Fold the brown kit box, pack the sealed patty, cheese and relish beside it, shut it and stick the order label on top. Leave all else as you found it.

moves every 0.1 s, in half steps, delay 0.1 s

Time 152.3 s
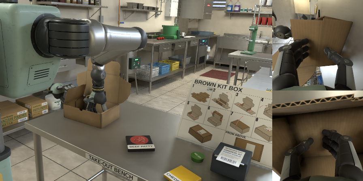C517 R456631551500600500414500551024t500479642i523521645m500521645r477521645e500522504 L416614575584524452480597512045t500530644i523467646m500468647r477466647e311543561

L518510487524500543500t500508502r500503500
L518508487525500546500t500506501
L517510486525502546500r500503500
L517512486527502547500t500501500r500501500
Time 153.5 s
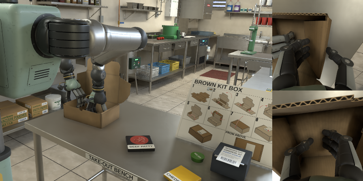C517 R456631551500600501414499551024t500479642i523521645m500521645r477521645e500522504 L422621571519597488416523549044t500532645i523470646m500470646r477471646e343516574

Lt500499500
Lr500499500
Lm500499500
Lt500497500m500501500r500500499
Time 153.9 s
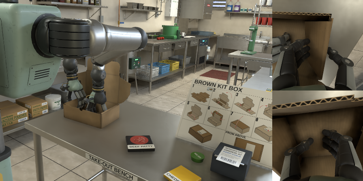C517 R456631551500600501414499551024t500479642i523521645m500521645r477521645e500522504 L423622570515598491415518549045t500533645i523470646m500470646r477470646e347516574

L500506500503500504500t500492498i500503499m500503499r500503499
L496510503505500507500
L495512504505500507500i500504499m500504499r500503500
L495512504505500507500t500493499i500504500m500505500r500503500
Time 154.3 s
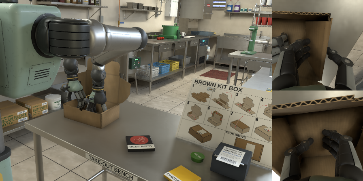C517 R457631551499600501414499551024t500479642i523521645m500521645r477521645e500522504 L422623571511599493414513550039t500529644i523472646m500472646r477472646e349516574

L494512503i500505500m500505500r500504500
L494510503t500494500i500506500m500505500r500504500
L491508504497500496500t500493499i500506499m500505499r500504499
L490504506494500490500t500492499i500507499m500506499r500505500
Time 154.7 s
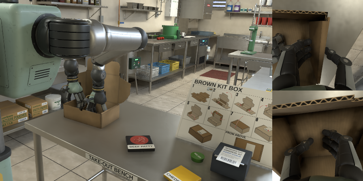C517 R457631551499600501414499551024t500479642i523521645m500521645r477521645e500522504 L420625572511599494414512550030t500524643i523476646m500476646r477476646e349517574

L490500506492500486500t500492499i500507499m500507499r500505500
L490498506489500483500t500493499i500508499m500508499r500505500
L493498505489500483500t500493498i500509498m500508498r500506499
L493498505491500483500t500492498i500510498m500509498r500507499
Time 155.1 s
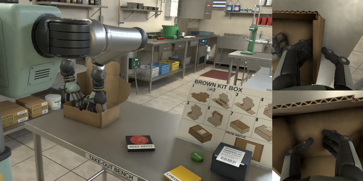C517 R457631551499600501414499551024t500479642i523521645m500521645r477521645e500522504 L419625572522597486417526549020t500518643i523480646m500480646r477480646e339519573

L493498505491500483500t500491498i500511497m500510497r500508498
L493498505491500483500i500512497m500511497
Lt500490497i500513496m500512496r500509497
Lm500513496r500510497
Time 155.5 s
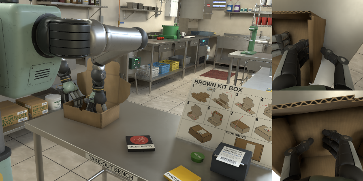C517 R457631551499600501414499551024t500479642i523521645m500521645r477521645e500522504 L419625573532593481420537547019t500516643i523480647m500480646r477481646e332521572

Lt500490497i500514495
Lt500489496i500515495
Lt500488495m500514495r500511496
L495498504497498496500
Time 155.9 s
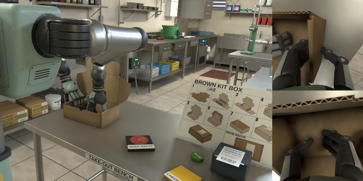C517 R457631551499600501414499551024t500479642i523521645m500521645r477521645e500522504 L419625573532593481420537547018t500517643i523480647m500481646r477481646e332521572

L494496503495498493500t500486495i500516494
L493496505496500491500
L494496506495500493500t500485494m500515494r500512495
L495496504
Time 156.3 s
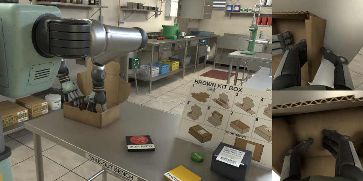C517 R457631551499600501414499551024t500479642i523521645m500521645r477521645e500522504 L418625573537590478422543545014t500515643i523483646m500483646r477483646e329523571

L496496503499500497500
hold
hold
hold
